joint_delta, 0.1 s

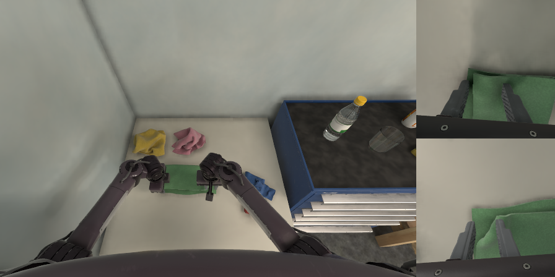R joints 11 0 -33 70 -21 -77 53, 438 -12 857, 4 0 -100, 1 100 0, 28. L joints 9 16 -19 68 -38 -62 -36, 460 201 818, 8 0 -100, 100 0 8, 45. Torso joints 943. Base. Head 0 54. Camera 128 1 1643, 58 0 -81, 0 -100 0

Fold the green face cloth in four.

R500500500500500500500500 L495499512515485487507501 B500500500
